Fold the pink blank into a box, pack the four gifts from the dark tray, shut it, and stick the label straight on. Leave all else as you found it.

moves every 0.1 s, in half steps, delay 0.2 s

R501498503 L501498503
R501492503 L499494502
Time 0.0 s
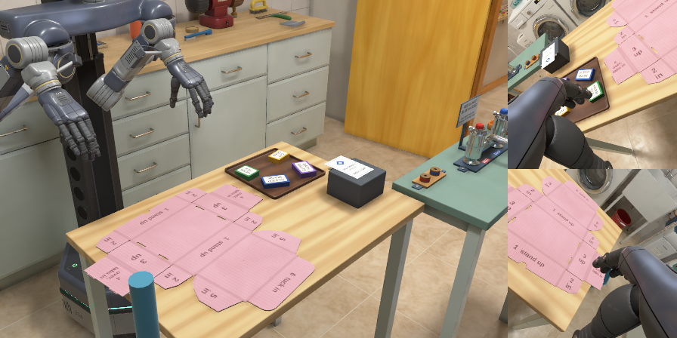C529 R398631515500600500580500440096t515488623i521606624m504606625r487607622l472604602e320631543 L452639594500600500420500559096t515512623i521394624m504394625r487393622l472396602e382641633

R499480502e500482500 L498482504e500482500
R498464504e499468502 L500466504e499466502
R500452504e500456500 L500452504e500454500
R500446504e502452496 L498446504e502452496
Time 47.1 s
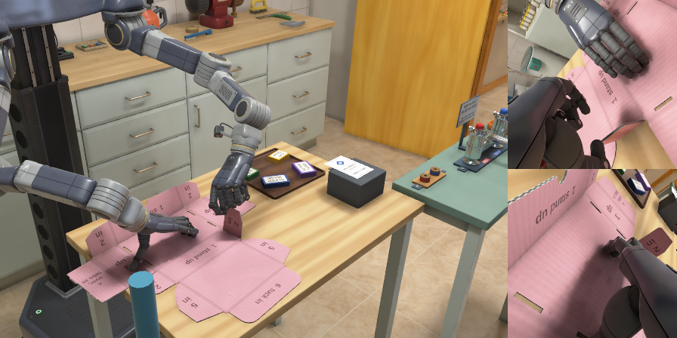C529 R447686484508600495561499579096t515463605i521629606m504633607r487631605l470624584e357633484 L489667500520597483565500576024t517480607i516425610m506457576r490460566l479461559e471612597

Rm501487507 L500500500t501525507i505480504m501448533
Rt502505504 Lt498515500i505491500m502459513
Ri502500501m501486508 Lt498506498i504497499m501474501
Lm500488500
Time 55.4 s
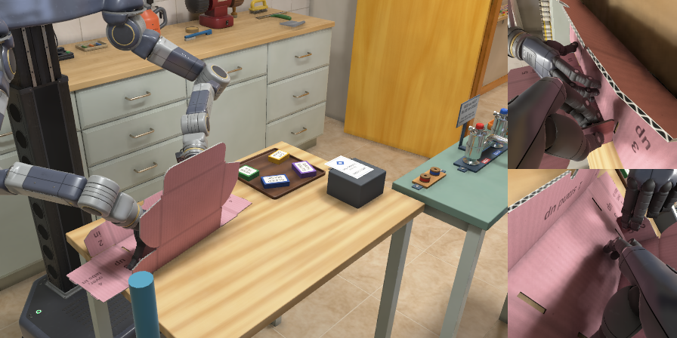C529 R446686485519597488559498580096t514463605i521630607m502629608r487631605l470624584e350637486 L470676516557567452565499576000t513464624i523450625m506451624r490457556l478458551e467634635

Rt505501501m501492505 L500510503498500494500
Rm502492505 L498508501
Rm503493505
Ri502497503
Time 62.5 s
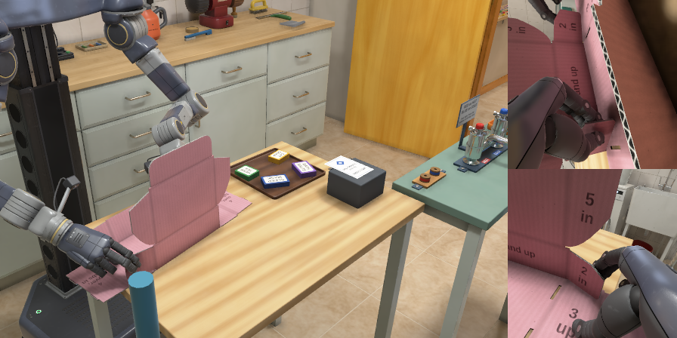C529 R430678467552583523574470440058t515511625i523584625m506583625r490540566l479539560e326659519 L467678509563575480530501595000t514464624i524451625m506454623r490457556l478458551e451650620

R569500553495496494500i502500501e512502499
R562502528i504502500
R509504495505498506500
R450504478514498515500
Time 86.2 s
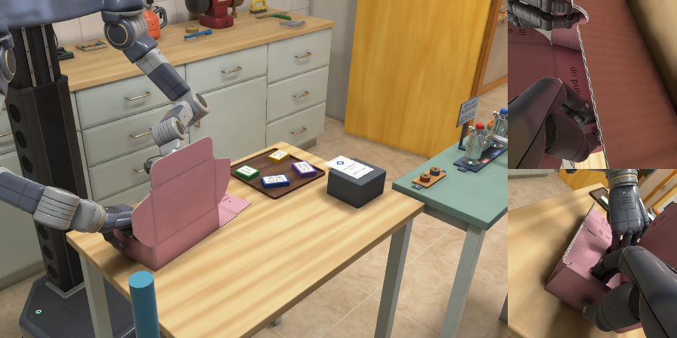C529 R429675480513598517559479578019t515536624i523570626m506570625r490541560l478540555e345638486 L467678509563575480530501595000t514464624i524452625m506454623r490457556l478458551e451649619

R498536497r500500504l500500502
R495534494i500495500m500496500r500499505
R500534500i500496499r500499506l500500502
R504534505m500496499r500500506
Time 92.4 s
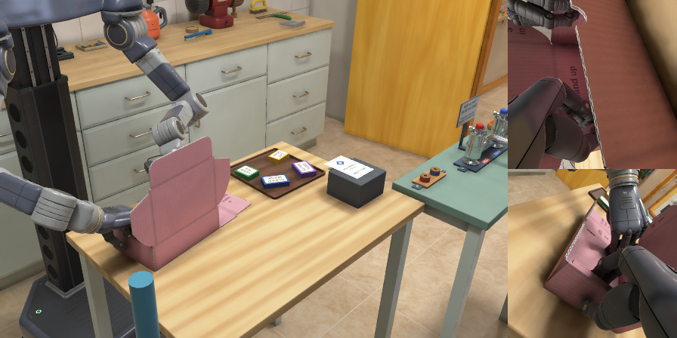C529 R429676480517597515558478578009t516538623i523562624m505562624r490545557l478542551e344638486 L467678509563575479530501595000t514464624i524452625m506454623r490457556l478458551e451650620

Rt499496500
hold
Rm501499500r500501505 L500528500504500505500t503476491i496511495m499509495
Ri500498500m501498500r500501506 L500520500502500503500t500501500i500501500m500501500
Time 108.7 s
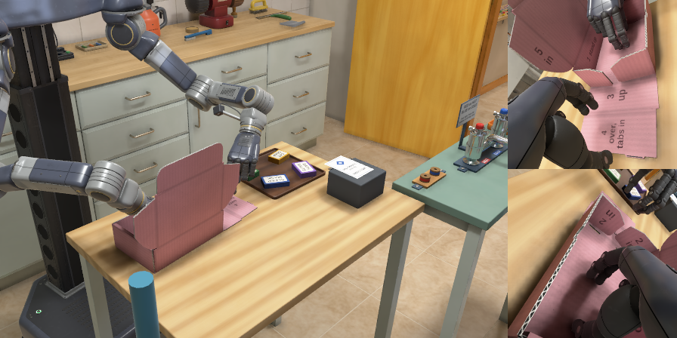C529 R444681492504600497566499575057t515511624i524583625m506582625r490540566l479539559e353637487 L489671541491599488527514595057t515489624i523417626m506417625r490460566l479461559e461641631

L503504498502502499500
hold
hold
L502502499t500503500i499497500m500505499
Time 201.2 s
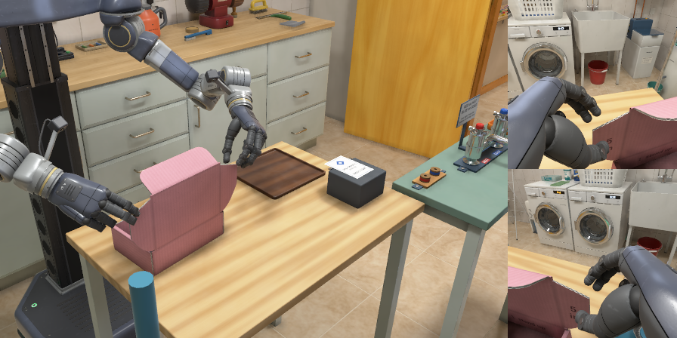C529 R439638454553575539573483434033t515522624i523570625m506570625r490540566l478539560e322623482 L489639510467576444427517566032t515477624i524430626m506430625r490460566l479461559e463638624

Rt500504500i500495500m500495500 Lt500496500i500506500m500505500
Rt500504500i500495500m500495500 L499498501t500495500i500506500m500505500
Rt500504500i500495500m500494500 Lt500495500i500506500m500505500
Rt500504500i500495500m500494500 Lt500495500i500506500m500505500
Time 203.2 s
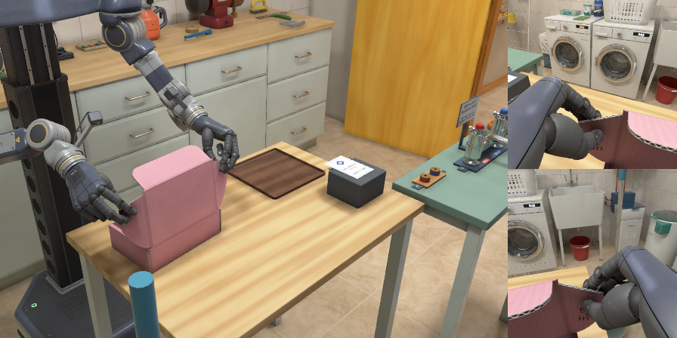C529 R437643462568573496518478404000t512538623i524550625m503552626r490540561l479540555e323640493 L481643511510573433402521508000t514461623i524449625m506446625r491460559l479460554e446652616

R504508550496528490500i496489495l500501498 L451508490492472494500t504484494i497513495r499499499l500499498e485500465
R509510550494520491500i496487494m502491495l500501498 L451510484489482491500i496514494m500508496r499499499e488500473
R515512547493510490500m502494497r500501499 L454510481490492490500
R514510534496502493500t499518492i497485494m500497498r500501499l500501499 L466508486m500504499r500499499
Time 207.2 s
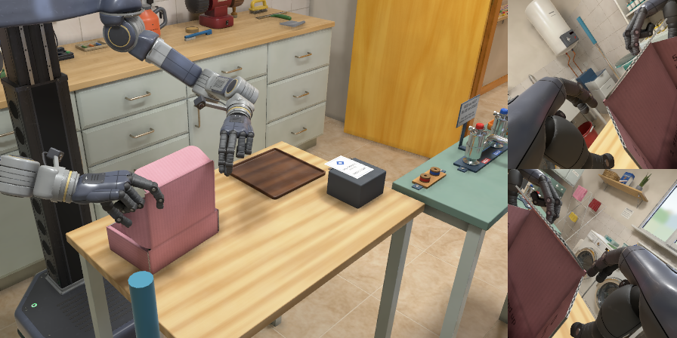C529 R445640459555583513582444509064t515507624i523587626m506586625r490540566l479539559e328625482 L485640503493583444500556583064t515493624i523413626m506414626r490460566l479461560e466633624

R499498501
R499498499
hold
hold
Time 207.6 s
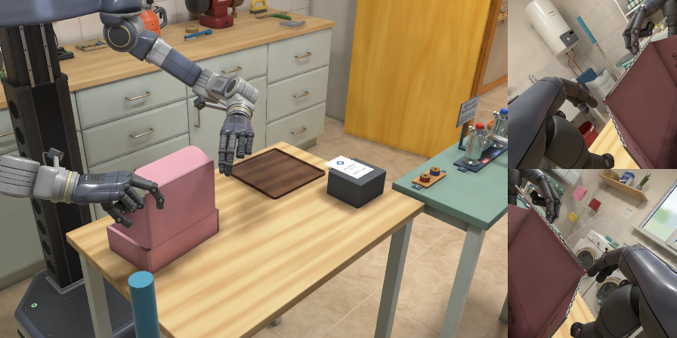C529 R445640459555583513583444509064t515507624i523587626m506586625r490540566l479539559e328625482 L485640503493583444500556583064t515493624i523413626m506414626r490460566l479461560e466633624

R499498504 L496498501
R494498514499498499500 L484498504
R491500525499496499500 L473498507499498499500
R488500531499496499500 L467498507497498497500
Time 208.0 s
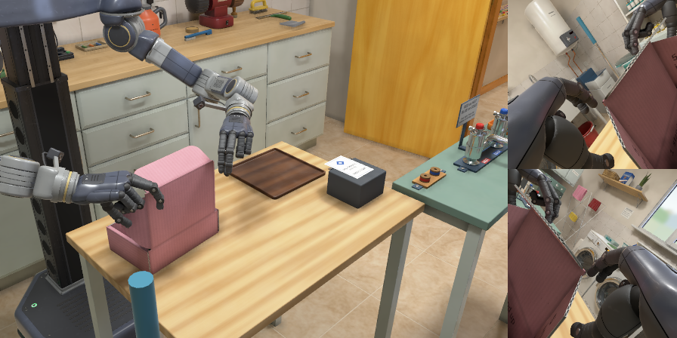C529 R445640459555583512582444509064t515507624i523587626m506586625r490540566l479539559e329625482 L485640503493583444500556583064t515493624i523413626m506414626r490460566l479461560e466633624

R488498531497496497500 L467498507
R490498530497494497500 L467500504499500499500
R491500528 L469500505499498499500
R494502528499496499500 L469500503497500497500
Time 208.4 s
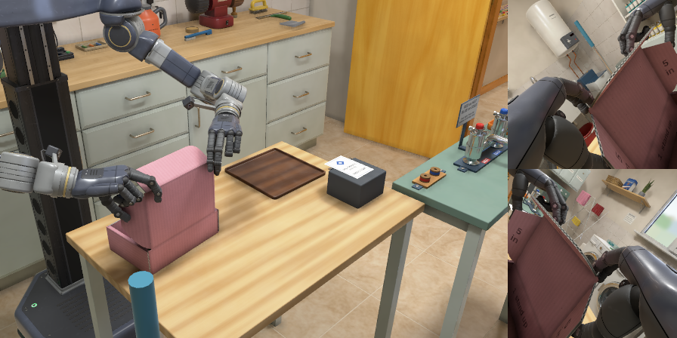C529 R443640465556582513581443513065t515507624i523587626m506586625r490540566l479539559e326628484 L478640504495582443500557582065t515493624i523413626m506414626r490460566l479461560e465635626

R498500530497496497500 L469500500497502497500
R501500530497494497500 L469500497497502497500e499502499
R500502528497494497500t501502500 L472502497497504497500t502497501
R496508524t501503500 L476504498499506499500
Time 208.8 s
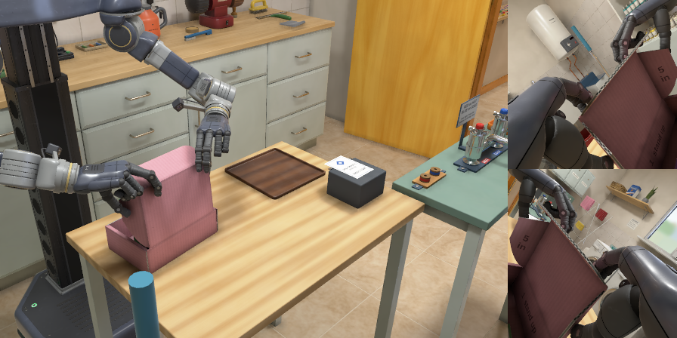C529 R442640471557581513580442516066t514505624i523587626m506586625r490540566l479539559e324630485 L472640504497581442501558581067t514495624i523413626m506414626r490460566l479461560e463637628

R491510520499496499500t501505500i501499500m500498500e494506506 L477506503499504499500t503495501
R489512517499494499500t501509500i501496500m500496500r500500498l500500498e494506506 L479510507499504499500t503495500
R487514515501492499500t502511500i500494500m500495499r500500497 L482514510500506500500t503495500
R486516517503488497500t502507501i500496500m500498500r500500497l501500497 L481516513497510500500t503495500
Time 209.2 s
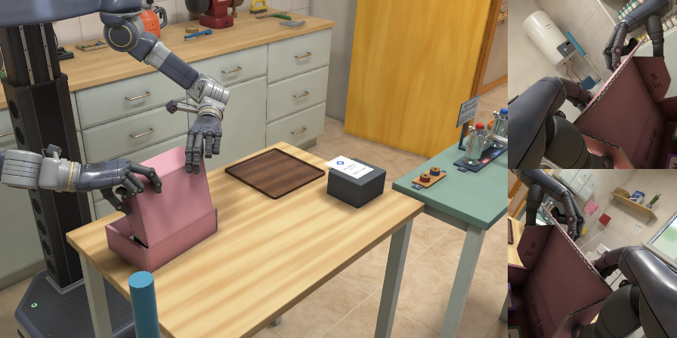C529 R441642475557581514578441520065t514506624i523587625m506585625r490540566l479539559e322632487 L467641504496581441505559581066t514495625i523413626m506414626r490460566l479461560e462638628

R483518517503484494500t501506500i500495500m500497500r500500497 L480518514494514503500
R481520515501482493500t501503500i500497500m500499500r500500497l501501498 L480520517493516501500t503497500
R481524515501482493500t501502500r500501498l500501498 L481522515493518501500t504497500
R483526514503478494500t501500500m500501500 L483526514491522503500t504498500
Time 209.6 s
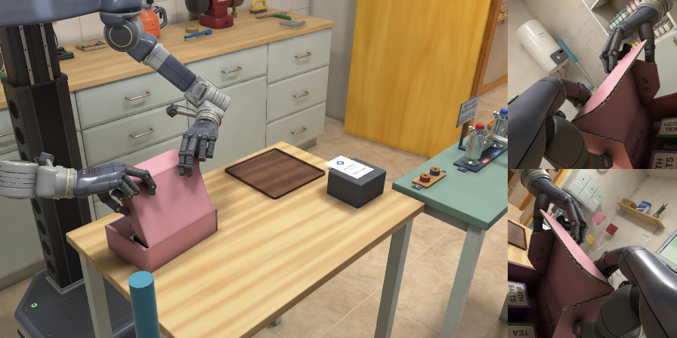C529 R438645478558579521574438526057t514511624i523585625m506581625r490540562l479540556e321635489 L463645507491579440512561579064t514492624i523413626m506414626r490460566l479461560e459641630

R484528513503476494500i501498500r500500501l500500501 L483528514491526503500
R486530511504474493500i501499500l500499502 L484530515493528504500
R486530511504474493500t501500500m500501500r500500502 L486530514493528504500
R487530510503474494500r500500502 L487532513493528504500
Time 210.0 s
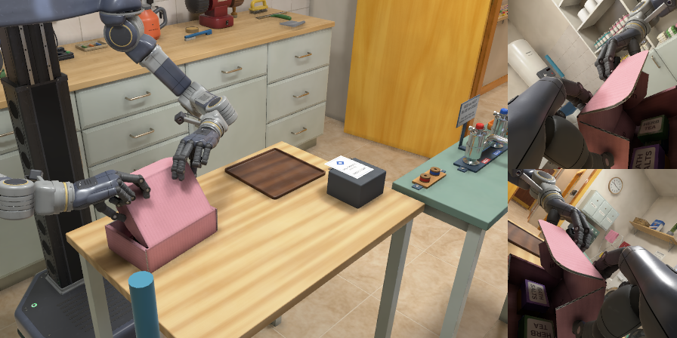C529 R434651481558575532566434536058t514510624i523584625m506582625r490541561l479540555e324638492 L459650510480576438524565572063t516492624i523413626m506414626r490460566l479461560e454646630

R489528508504476496500l500500501e533488488 L489530511493526504500t501499501
R494516506503484497500 L493518507496516501500
R497506503r500500501l501500501
Lt500499500
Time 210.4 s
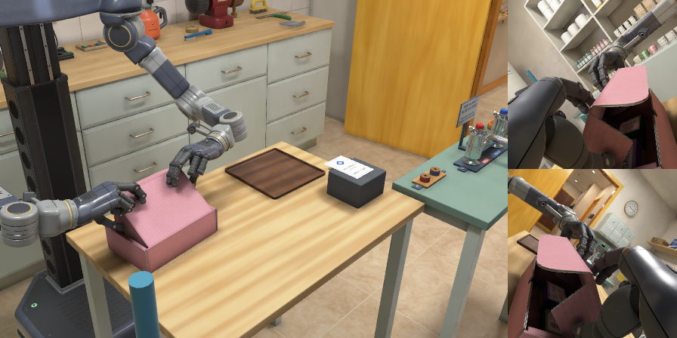C529 R432657483554572544556431546059t514509624i524584625m506582625r490541563l478540557e330638491 L457657513466572440535569563063t516492625i523413626m506414626r490460566l479461560e452648627

hold
Rl500500501
L499500501499500501500
R494488500500504500500
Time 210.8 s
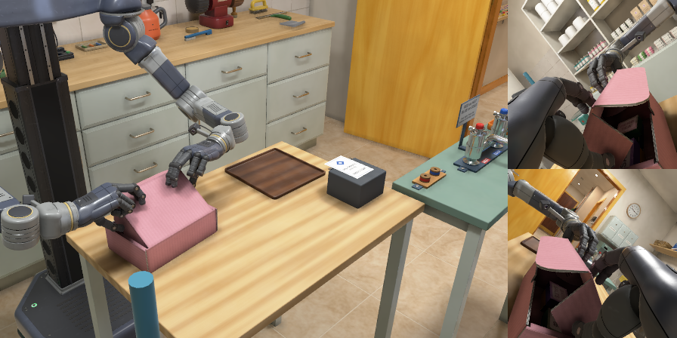C529 R432657483553572545555431546059t514509624i524584625m506582625r490541564l479539558e331637490 L457657513466572440536569563064t516493625i523413626m506414626r490460566l479461560e453648626

R484464496499514501500t501500500 Lt499499500
R479446493497520503500 L497498500t499499499
R475440491499524504500t500498500i500503500m500504500r500500502l500500501e448498504 Li501502500
R476446501500530508500e441494505
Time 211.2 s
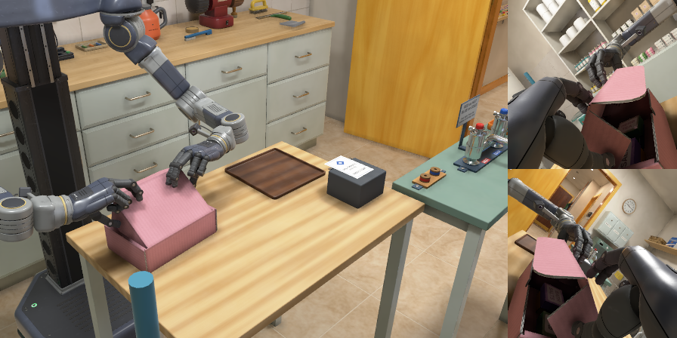C529 R430652482555573540559432543059t515509624i524584625m506582625r490541564l479539558e327638491 L457657513465572440535570562065t516493625i523412626m506414626r490460566l479461560e452648626

R480454517501538518500e433492509
R484458532503544525500 Lt499499500
R488464542504548527500 Li500503500
R494472545507546524500
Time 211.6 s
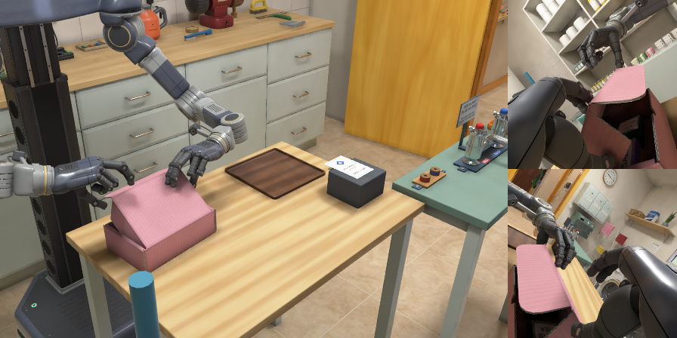C529 R425642483555579526575439526064t515507624i524587625m506586625r490541566l479539559e314637492 L456657513465572440535570562065t515494624i524412626m506414626r490460566l479461560e452648626

R507482544507542518500 Lt499498501
R518490544506540514500e507476482
R528498546506540509500e537516495 Li500503500
R538502544506540506500 Lt499497500
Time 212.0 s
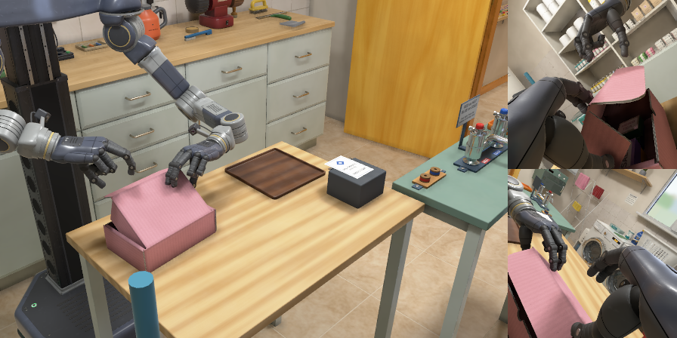C529 R425637492547587512588453497064t515507624i524587625m506586625r490541566l479539559e303626489 L456657513465572440535570562066t515494624i524413625m506414626r490460566l479461560e453648626

R543506541504538504500 Li500504499
R541516533503534503500
R534526523501528501500
R521534507500516500500
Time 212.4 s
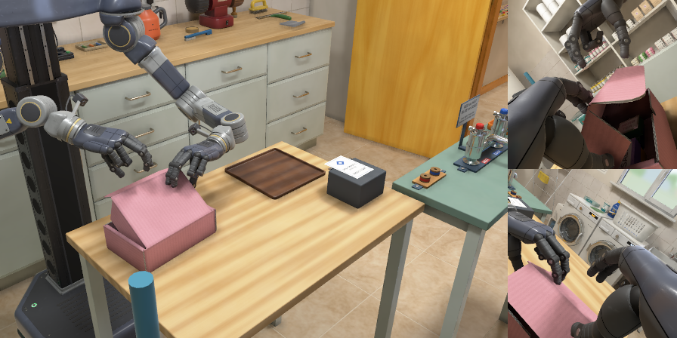C529 R434638501545589502585457470064t515507624i524587625m506586625r490541566l479539559e315633489 L456657513465572440535570562064t515493624i524413625m506414626r490460566l479461560e453648626

R510534496 L503496503500500497500
R503520494 L518478507506498492500i501503501e525476506
L534460512511496486500
L544454513516496485500t500499500i500499501
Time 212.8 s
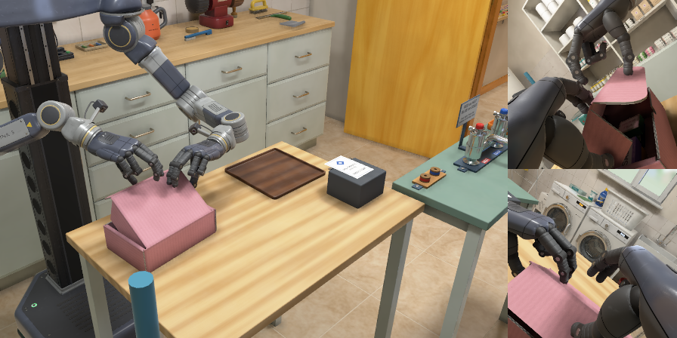C529 R438645502545589498582458461064t515507624i524587625m506586625r490541566l479539559e323641494 L457656513466573440536569563063t515493624i524415625m506414626r490460566l479461560e453648626

L542460506519496482500t501501500i499498500
L536474479520496478500
L527490454523496475500
L525500439526496475500t500501500i500499500e543428438
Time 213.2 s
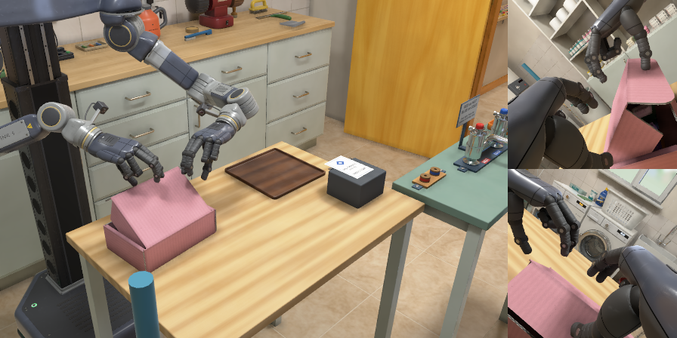C529 R438645502545589498582458462064t515507624i524587625m506586625r490541566l479539559e323641494 L467648515478583449542555572062t515492624i524415625m506414626r490460566l479461560e462638627

L523506435526496475500e535426427
L516512431524498473500e518434415
L502518425524500473500e502440402
L484530418521504476500e484452392
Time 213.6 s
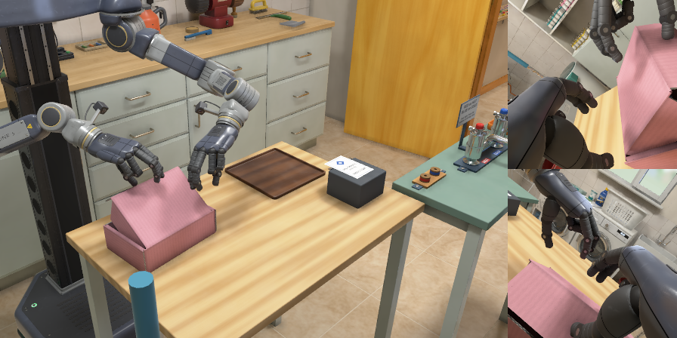C529 R438645502545589498582458462064t515507624i524587625m506586625r490541566l479539559e323641494 L474649502496594467549531582064t515492624i523414625m506414626r490460566l479461560e471623614

L470540418521508479500e466462388
R499500501 L464550426519508482500e453474392
Rt499501501 L465556442513508485500e450488412
L473562473507504490500
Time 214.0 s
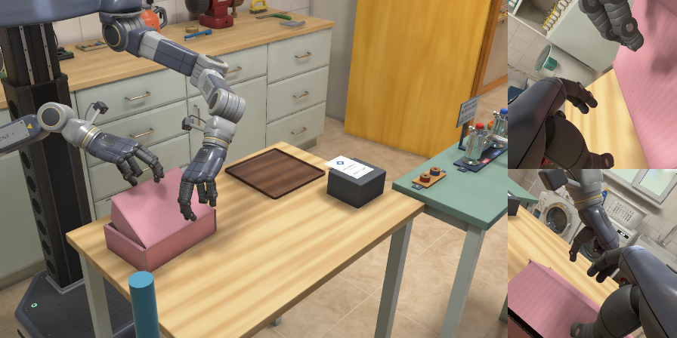C529 R438645502545589498582458462064t515507624i524587625m506586625r490541566l479539559e323641494 L471657484512598483555508583064t515493624i523414625m506414626r490460566l479461560e469611591

L482556501
Rt498500500 L480538520500500500500
L477516522
Rt499500499
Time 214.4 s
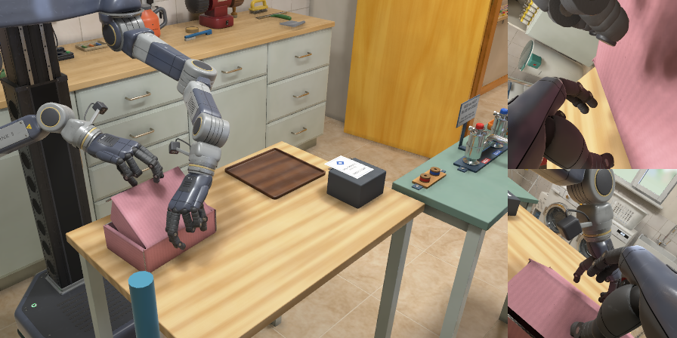C529 R438645502545589498582458461064t515507625i524587625m506586625r490541566l479539559e323641494 L466669479517598488558500582064t515493624i523414625m506414626r490460566l479461560e461612580

L494500506
hold
hold
R501510501
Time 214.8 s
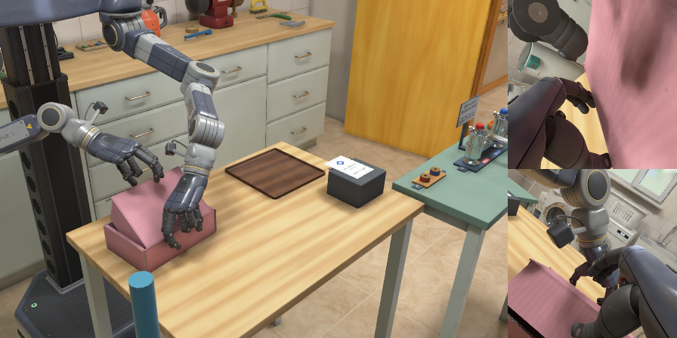C529 R438645502545589498582458462064t515507624i524587625m506586625r490541566l479539559e323641494 L463670481517598488558500582064t515493624i523414625m506414626r490460566l479461560e463615584

R501520501e494506506
R501524499e494506506
R503526497e497508508
R507524496e498508510
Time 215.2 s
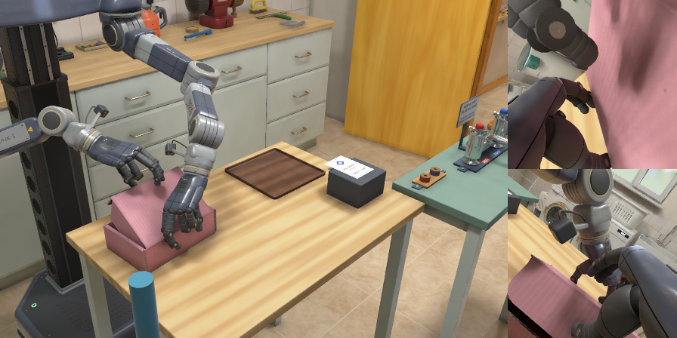C529 R438648502545589498582458462064t515507624i524587625m506586625r490541566l479539559e322642495 L463670481517598488558500582064t515493624i523414625m506414626r490460566l479461560e463615584

R509522494e501506507
R510520493e503504503
R511518492e504504501
R507520496e501506507
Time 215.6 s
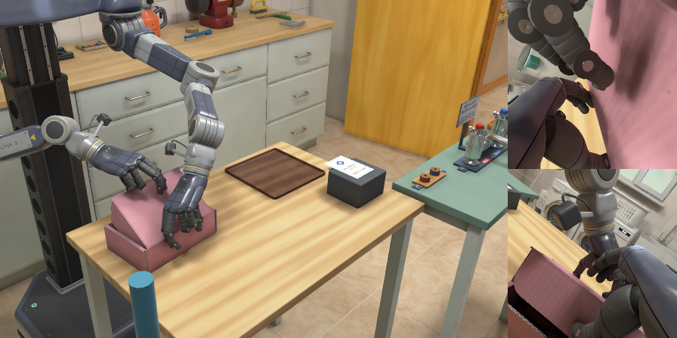C529 R440653500545589498582458461065t515506624i524587625m506586625r490541566l479539559e322644497 L463670481517598488558500582064t515493624i523414625m506414626r490460566l479461560e463615584

R499522501e496510513
R496524504t500502501e491512514
R494524506500502500500e493510513 Li501500500
R491522506504500507500t500503501
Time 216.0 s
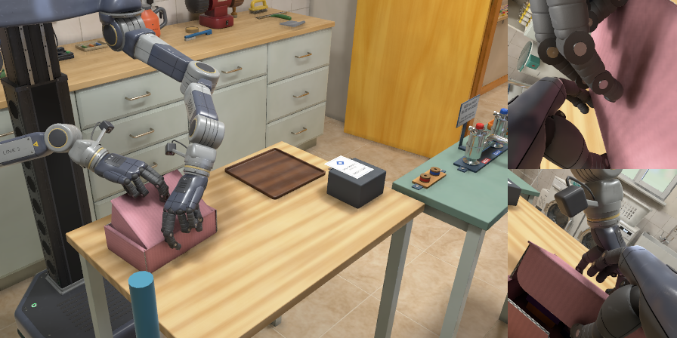C529 R441657499545589498582458462066t515506624i524587625m506586625r490541566l479539559e321645498 L463670481517598488558500582064t515493624i523413625m506414626r490460566l479461560e463615584

R491518506507500516500r499499500
R493514504511500523500
R493514504514500528500
R496518504515500533500t498502499m500498501
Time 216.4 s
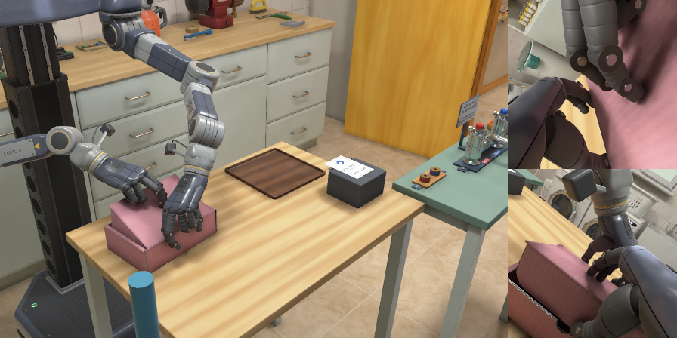C529 R439661500538593501585466460065t516507625i524587625m506588625r490540566l479539559e321644497 L463670481517598488558500582064t515493624i524413625m506414626r490460566l479461560e463615584

R497518503515500533500t499500499m499497501
R499518504514500528500
R499520504511500526500t500498500m499496501
R497516503507500516500r501501500
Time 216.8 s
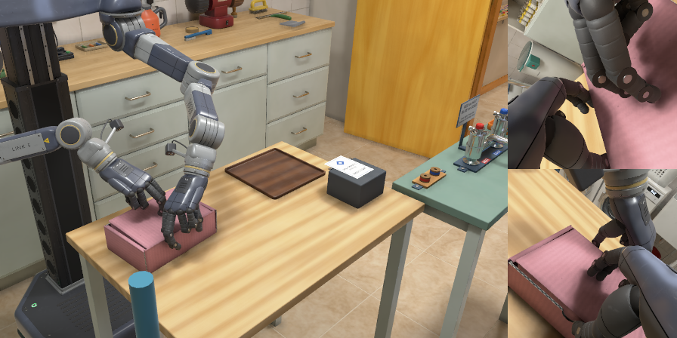C529 R438665501517598512590490458064t514509624i524587625m507589625r489540566l478539559e329637490 L463671481517598488558500582064t515493624i524413625m506414626r490460566l479461560e463615583

Rm499495501
Rt501500500
Rm498494502
R494514506m498493502 L500498500
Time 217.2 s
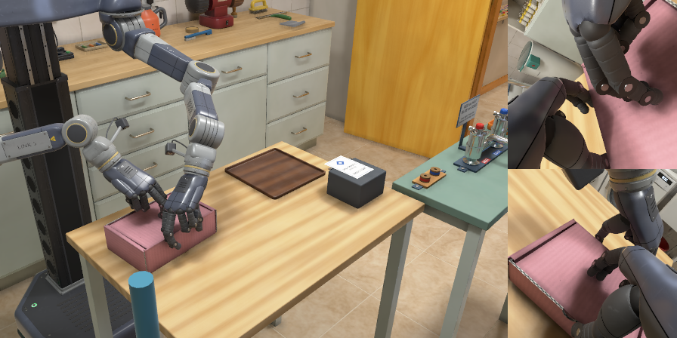C529 R438665501511598514590496457066t515507624i524587625m507589624r490541566l479539559e333634488 L463670482517598488558500582064t515493624i524413625m506414626r490460566l479461560e463615584

R493502504501500501500 L509496494
R492486500497496497500 L516488490i500501500
R487450487496486496500m499493500e486470480 L520452500
R482418473493474496500m500501499 L522418517497498500500
R481422460492466497500m501504499 L521412544493488504500
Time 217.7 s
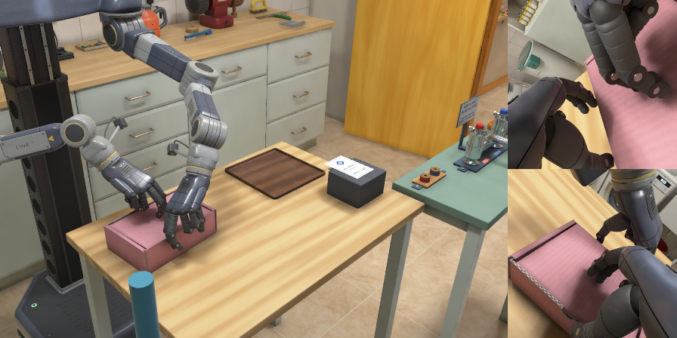C529 R437664501512598513591495459063t515507624i524587625m505584626r491541566l479539559e332634488 L465670480516598488558500582064t515493624i524413625m506414626r490460566l479461560e462614582

R485444450492464497500 L516428571489476508500e554490592
R488466439492464497500 L515452589484464513500
R488480436490464496500 L510470599480458517500
R488486433490464496500 L502476602477456517500
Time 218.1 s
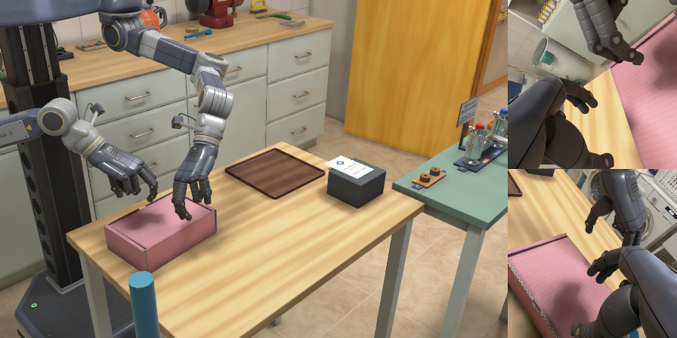C529 R433649492512599510598490481064t515507624i524587625m506586625r491541566l479539559e327624482 L469653488515598485550506587064t515493624i524414625m506414626r490460566l479461560e471609594

R487488432490464496500 L500478603477456517500
R485488433490464496500 L502478602479454518500e482538627
R488488439490466496500 L502480602479454518500
R492492463493480499500 L500480600477456517500
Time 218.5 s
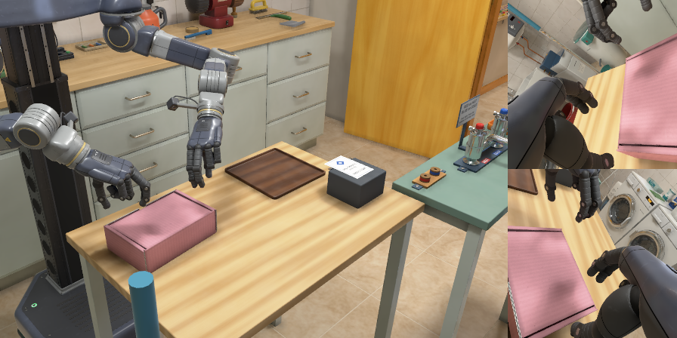C529 R431646476513599506599487509064t515507624i524587625m506586625r491541566l479539559e326621480 L471647510511596472517526595064t515493624i524414625m506414626r490460566l479461560e475616625

R497498489 L502480593480458517500
L499486559490474510500
L498496521497492503500
Li500499500
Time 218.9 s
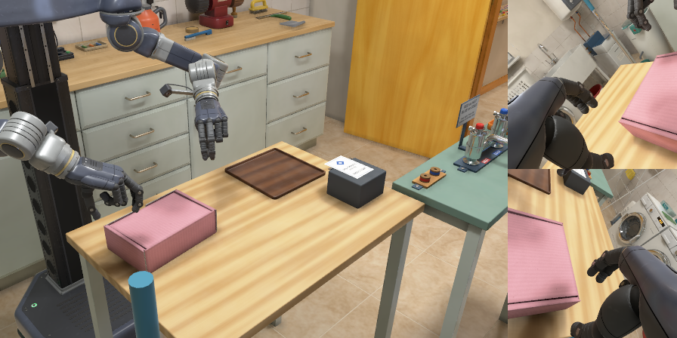C529 R429644468513599504596486525064t515507624i524587625m506586625r491541566l479539559e328619479 L472642531510591460481542589064t515493624i524414625m506414626r490460566l479461560e463629650

hold
hold
hold
R496496504
